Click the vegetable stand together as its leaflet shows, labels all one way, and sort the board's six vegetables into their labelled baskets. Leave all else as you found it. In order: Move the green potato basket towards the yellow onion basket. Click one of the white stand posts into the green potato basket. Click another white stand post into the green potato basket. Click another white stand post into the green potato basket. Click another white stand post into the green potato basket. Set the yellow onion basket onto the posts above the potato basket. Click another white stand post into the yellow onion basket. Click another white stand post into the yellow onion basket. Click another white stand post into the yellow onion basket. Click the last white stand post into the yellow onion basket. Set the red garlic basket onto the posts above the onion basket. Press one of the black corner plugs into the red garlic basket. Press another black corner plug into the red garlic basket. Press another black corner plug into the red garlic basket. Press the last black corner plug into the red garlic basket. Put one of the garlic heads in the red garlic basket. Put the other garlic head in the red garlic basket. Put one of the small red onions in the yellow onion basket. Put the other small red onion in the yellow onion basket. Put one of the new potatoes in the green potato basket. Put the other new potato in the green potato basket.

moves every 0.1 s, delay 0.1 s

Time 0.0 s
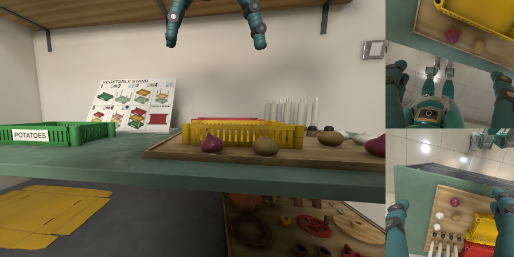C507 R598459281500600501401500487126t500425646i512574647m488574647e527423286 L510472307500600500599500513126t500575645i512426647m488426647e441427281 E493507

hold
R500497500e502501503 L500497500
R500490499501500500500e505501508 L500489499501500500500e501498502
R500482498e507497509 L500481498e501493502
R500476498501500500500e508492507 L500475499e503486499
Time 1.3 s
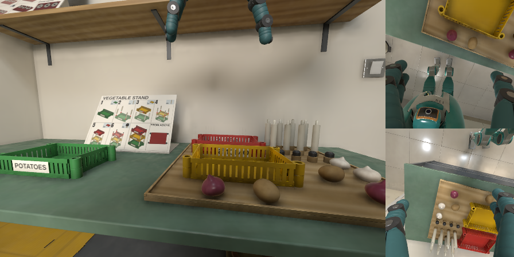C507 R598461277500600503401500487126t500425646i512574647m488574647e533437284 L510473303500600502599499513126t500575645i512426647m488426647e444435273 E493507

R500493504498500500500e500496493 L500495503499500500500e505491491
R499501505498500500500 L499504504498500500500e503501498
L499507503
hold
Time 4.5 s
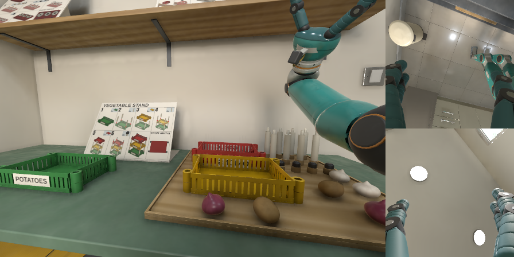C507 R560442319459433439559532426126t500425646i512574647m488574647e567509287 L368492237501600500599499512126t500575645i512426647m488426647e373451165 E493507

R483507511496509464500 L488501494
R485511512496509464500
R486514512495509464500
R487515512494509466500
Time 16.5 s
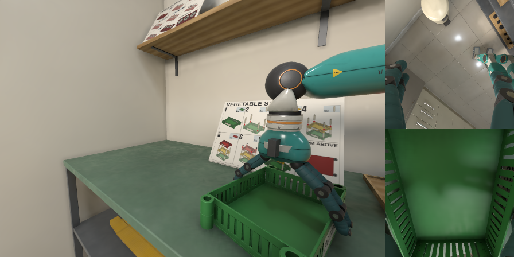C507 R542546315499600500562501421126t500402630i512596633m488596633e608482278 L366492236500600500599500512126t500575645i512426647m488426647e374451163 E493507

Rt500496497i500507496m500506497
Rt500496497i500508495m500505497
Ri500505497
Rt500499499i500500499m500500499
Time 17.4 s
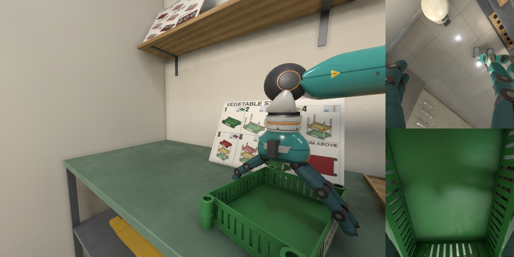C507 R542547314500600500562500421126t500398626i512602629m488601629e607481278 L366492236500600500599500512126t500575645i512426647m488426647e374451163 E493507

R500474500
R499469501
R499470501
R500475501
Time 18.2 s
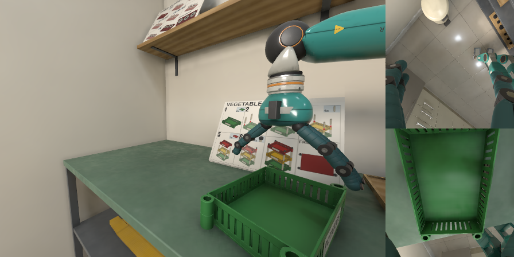C507 R541529315500600500562500421126t500398626i512602629m488601629e607474278 L366492236500600500599500512126t500575645i512426647m488426647e374451163 E493507

R500500500 B498498502
B491492506
B483483513
B475476519
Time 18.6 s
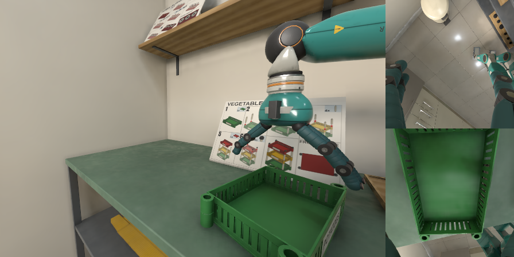C507 R542529315500600499562499421126t500398626i512602629m488601629e607474278 L366493236500600500599500512126t500575645i512426647m488426647e373450165 E493507

B471471522
B470471522
B472473521
B477478518
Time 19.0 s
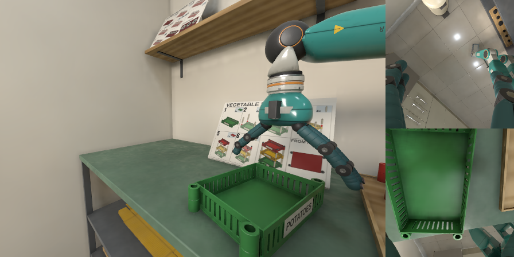C507 R541529315500600500562500421126t500398626i512602629m488601629e606474279 L366492236500600500599500512126t500575645i512426647m488426647e372451166 E493507

B485486512
B494494505
hold
hold
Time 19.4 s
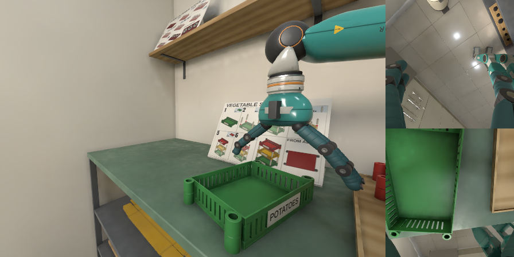C507 R541529315500600500562500421126t500398626i512602629m488601629e608474278 L366492236500600500599500512126t500575645i512426647m488426647e374450163 E493507

hold
hold
hold
hold
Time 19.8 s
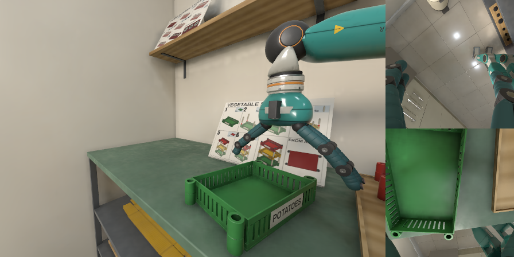C507 R541529315500600500562500421126t500398626i512602629m488601629e607474278 L366492236500600500599500512126t500575645i512426647m488426647e374451163 E493507

hold
E491504
E467516
E435533
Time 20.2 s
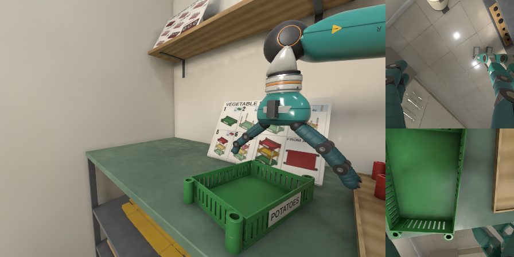C508 R538529316500600500565500424126t500398626i512602629m488601629e605474283 L365492231500600500599500516126t500575645i512426647m488426647e376450158 E490508

E406547
E393554
E400550
E426537
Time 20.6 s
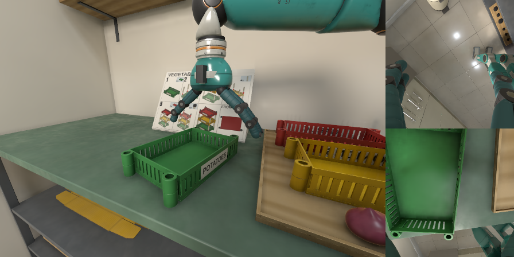C520 R495523323500600500590500457126t500398626i512602629m488601629e571467320 L373486175500600500583500555126t500575645i512426647m488426647e413444113 E466520

hold
hold
hold
hold
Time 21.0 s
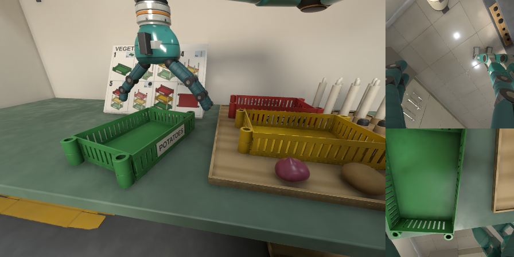C524 R481521322500600500596500470126t500398626i512602629m488601629e556465329 L381484158500600500575500567126t500575645i512426647m488426647e429442102 E458524

hold
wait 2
R508498502500498500500t500508508i500490506m500490506
R516497505500496500500t500512510i500487508m500487508
R524496507500495500500t500512510i500487509m500487509
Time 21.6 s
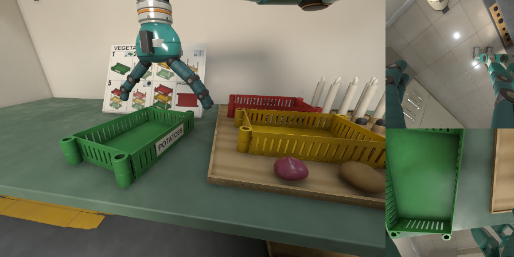C524 R484520323500600500596500473126t500404632i512594634m488594634e559464329 L381484157500600500575500567126t500575645i512426647m488426647e429442102 E458524

R528495508500494500500t500516511i500488508m500489508
R532493510500492500500t500514509i500487509m500487509
R536493511500491499500t500514508i500486508m500486508
R538493512500491499500t500511505i500487506m500485506
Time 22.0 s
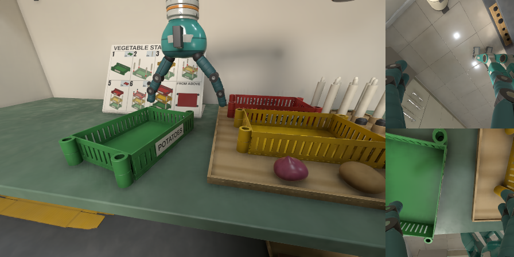C524 R500517328500600500599500486126t500423644i512577645m488577645e573461327 L381484157500600500575500567126t500575645i512426647m488426647e429442102 E458524

R538493512499491500500t500508503i500487503m500486503
R538493512499491500500t500506501i500490501m500489501
R538493511500491500500t500504500i500488500m500489500
R537493511500491499500t500505500i500489500m500489500
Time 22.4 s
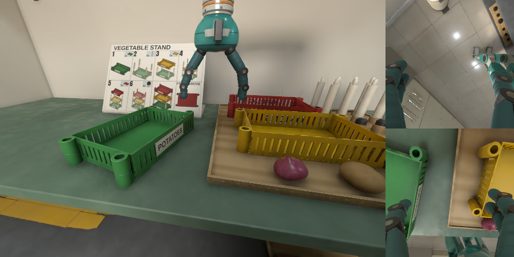C524 R514514333500600500600500498117t500430646i512564647m488563647e589455320 L381484157500600500575500567126t500575645i512426647m488426647e429442102 E458524

R537493511500492499500t500509500i500489500m500489500
R537493512500492500500t500510500i500489500m500489500
R538493512500491500500t500509500i500489500m500489500
R538493511499491499500t500508500i500489500m500489500
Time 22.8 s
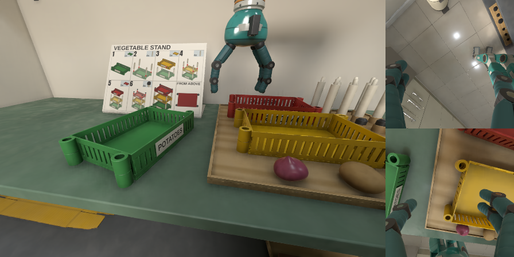C524 R533511339500600500599500513090t500442646i512549647m488548647e601448311 L381483157500600500575500567126t500575645i512426647m488426647e429442102 E458524

R538493511499491499500t500508500i500488500m500489500
R538493512500491500500t500509500i500488500m500489500
R538492512500491500500t500509500i500488500m500488500
R538493511500491500500t500510500i500488500m500488500
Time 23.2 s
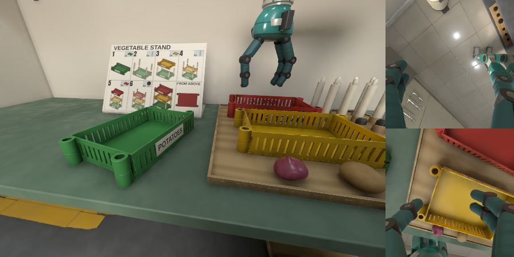C524 R549508344500600500597500526066t500452646i512535647m488535647e609440301 L381484157500600500575500567126t500575645i512426647m488426647e429442102 E458524

R537493511500491500500t500510500i500489500m500489500
R538493511500491499500t500509499i500495499m500494499
R538493512500491499500t500511499i500495499m500496499e509494484
R538493512500491500500t500512500i500497500e508496486
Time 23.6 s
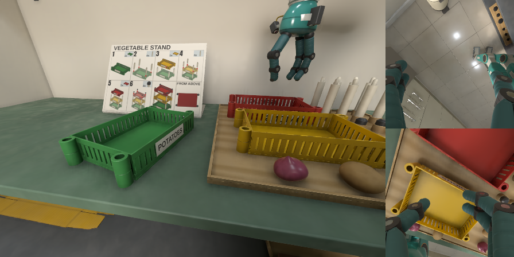C524 R564505348500600500593500537048t500462646i512528646m488527646e613436293 L381483157500600500575500567126t500575645i512426647m488426647e429442102 E458524

R537493511500491500500t500505500i500500501
R537493511500491500500t500506499i500494499m500493499
R538493511500491499500t500504500i500499500m500499500
R538493512500491499500t500509498i500494498m500496499
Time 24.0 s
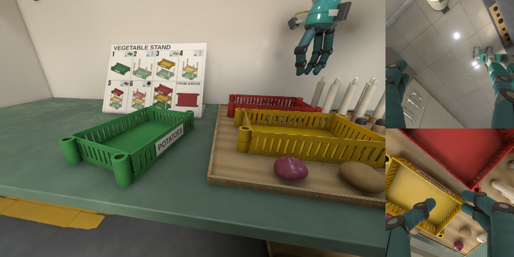C524 R582502354500600500586500551035t500472645i512524646m488523646e616434288 L381483157500600500575500567126t500575645i512426647m488426647e429442102 E458524

R537493512500492500500t500517495i500489497m500490497
R538493511499491500500t500500501i500502501m500502501
R538493511499490499500t500495502
R536495511500489499500
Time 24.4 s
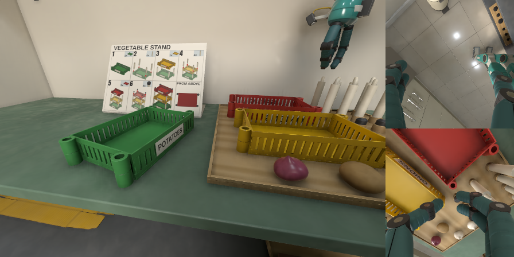C524 R596499359500600499579501561028t500477645i512522646m488522646e616433287 L381483157500600500575500567126t500575645i512426647m488426647e429442102 E458524

R534497510500487500500
R531500509500491500500
R526504508500496499500
R518509506500498499500
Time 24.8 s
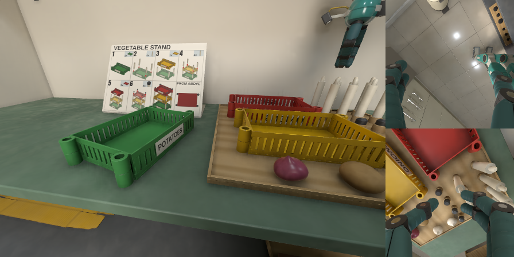C524 R611500363500600499570501571035t500473646i512525647m488525647e616435288 L381483157500600500575500567126t500575645i512426647m488426647e429442102 E458524

R510511503500498500500
R504508501
hold
hold
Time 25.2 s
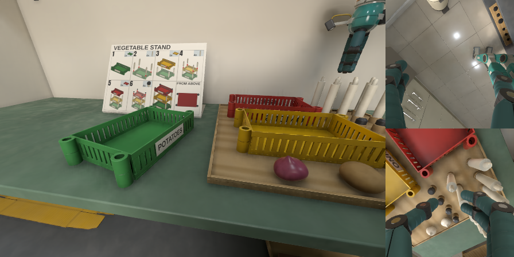C524 R613502364500600500569501572035t500473646i512525647m488525647e616435289 L381483157500600500575500567126t500575645i512426647m488426647e429442102 E458524

hold
hold
R499516505501500499500
R497532509
R497539508
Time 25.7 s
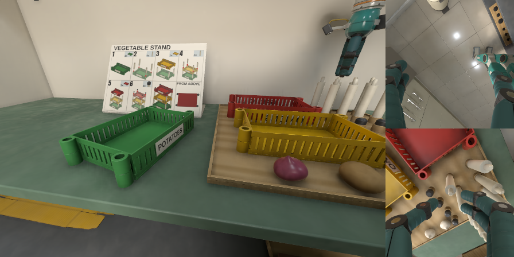C524 R612509366500600500569500572035t500473646i512525647m488525647e615437292 L381483157500600500575500567126t500575645i512426647m488426647e429442102 E458524

R499538504
R500538501
R500536500
R501530500
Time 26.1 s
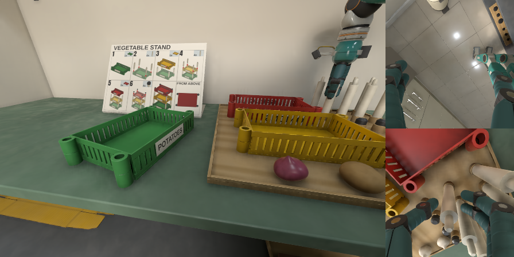C524 R612527367500600500570500572035t500473646i512525647m488525647e613440296 L381483157500600500575500567126t500575645i512426647m488426647e429442102 E458524

R500523500
R500513500
hold
hold
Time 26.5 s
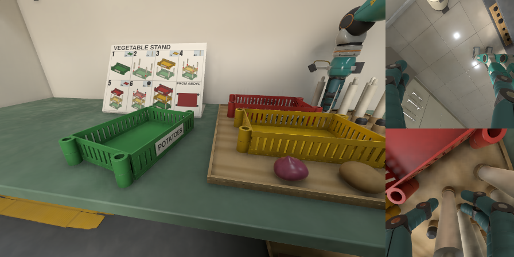C524 R612532367500600500570499572035t500473646i512525647m488525647e612442298 L381483157500600500574500567126t500575645i512426647m488426647e429442102 E458524

hold
hold
hold
R500499501
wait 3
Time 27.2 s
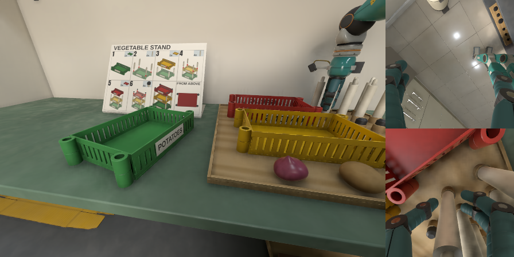C524 R612532367500600500570499572035t500473646i512525647m488525647e612442298 L381483157500600500575500567126t500575645i512426647m488426647e429442102 E458524

R500501499
R501502498
R501502498
hold
hold
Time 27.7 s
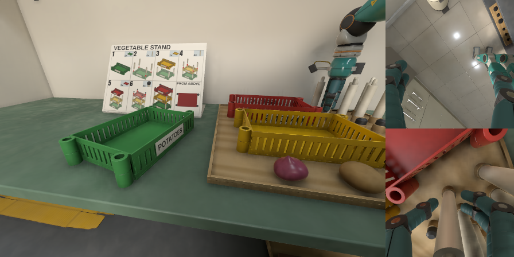C524 R612533367500600500570499572035t500473646i512525647m488525647e612442298 L381483157500600500575500567126t500575645i512426647m488426647e429442102 E458524

hold
Rt500505500i500494500m500495500
hold
Rt500505500i500494500m500494500
Rt500505500i500494500m500494500
Rt500505500i500494500m500494500
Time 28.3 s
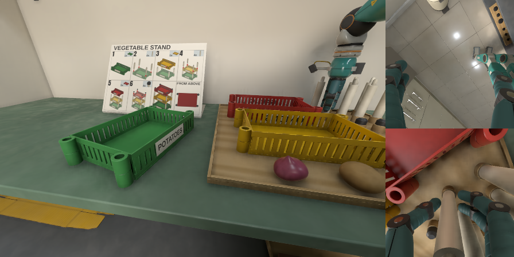C524 R612533367500600500570499572023t500479646i512519647m488519647e612442298 L381483157500600500575500567126t500575645i512426647m488426647e429442102 E458524

Rt500505500i500494500m500494500
Rt500500499i500494500m500494500
Rt500499500i500494500m500494500
Ri500499500m500497500
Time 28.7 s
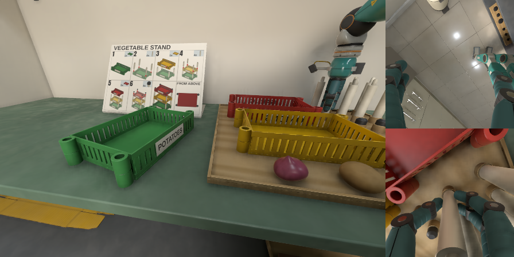C524 R612533367500600500570499572016t500481646i512514647m488513647e612442298 L381483157500600500575500567126t500575645i512426647m488426647e429442102 E458524

Rt500513496i500492497m500493497
Rt500524490i500486493m500487493
Rt500531484i500479489m500480490
R500491500t500528485i500479489
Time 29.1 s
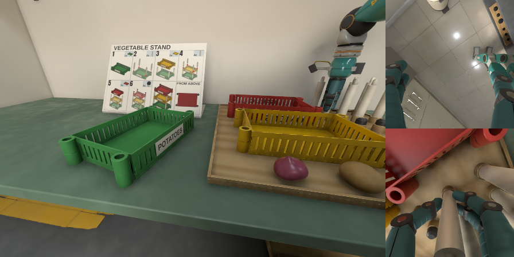C524 R612533367500600500570499572011t500483645i512512647m488511646e612442298 L381483157500600500575500567126t500575645i512426647m488426647e429442102 E458524

R501476500t500528485i500478489m500480490
R496464498e507492487
R486458496t500527486e507491485
R471465491e506491486
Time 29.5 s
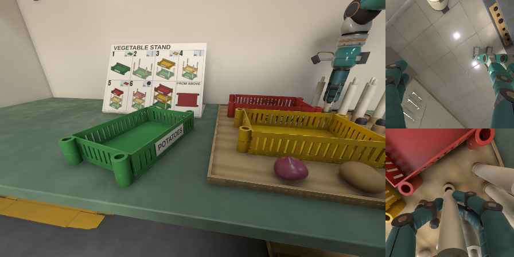C524 R609519366500600501570499572011t500484645i512512647m488511646e615439293 L381483157500600500574500567126t500575645i512426647m488426647e429442102 E458524

R454480485
R444492481
R441499480
R441501480
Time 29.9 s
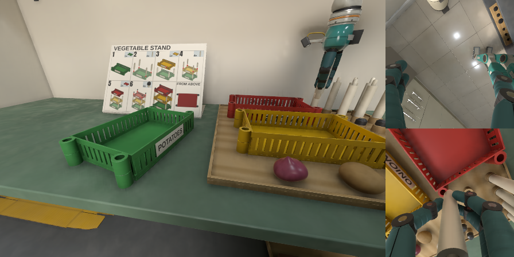C524 R587513358501600501569499572011t500484645i512512647m488511646e615436290 L381484157500600500575500567126t500575645i512426647m488426647e429442102 E458524

R441501480500500501500
R441501480
R440501480
R440501481
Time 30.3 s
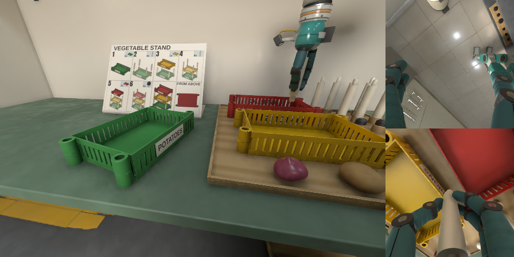C524 R565514350501600501569499572011t500484645i512512647m488511646e612438296 L381484157500600500575500567126t500575645i512426647m488426647e429442102 E458524

R441500481
R441500480
R441501480
R440501480e468520533
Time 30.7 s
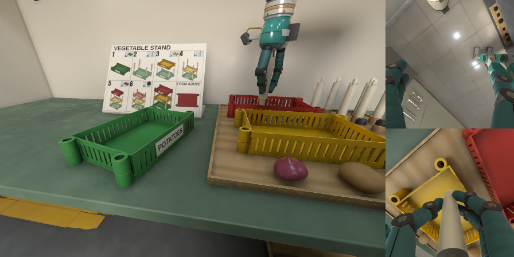C524 R536514340501600500569499572011t500484645i512512647m488511646e603446309 L381484157500600500575500567126t500575645i512426647m488426647e429442102 E458524

R440500481
R440500480
R442501480500500501500
R441501480
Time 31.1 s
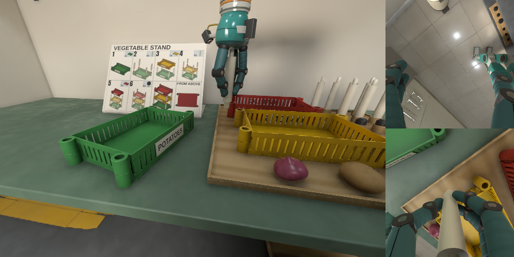C524 R513514332501600500569499572011t500484645i512512647m488511646e584455322 L381484157500600500575500567126t500575645i512426647m488426647e429442102 E458524

R441501480e443512519
R441501480
R441500480
R441501479
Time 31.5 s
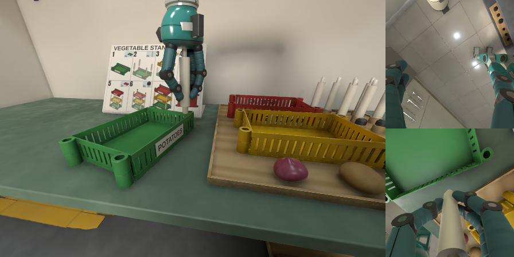C524 R487514323501600500569500572011t500484645i512512647m488511646e558460329 L381484157500600500575500567126t500575645i512426647m488426647e429442102 E458524

R441500480501500501500
R441500480
R441500480
R444500481
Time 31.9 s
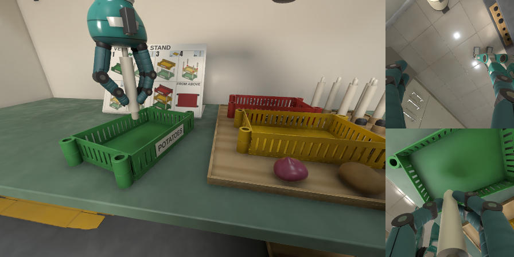C524 R462514313501600500569499572011t500484645i512512647m488511646e532463326 L381484157500600500575500567126t500575645i512426647m488426647e429442102 E458524

R448500483
R458500486
R470500489
R482500494
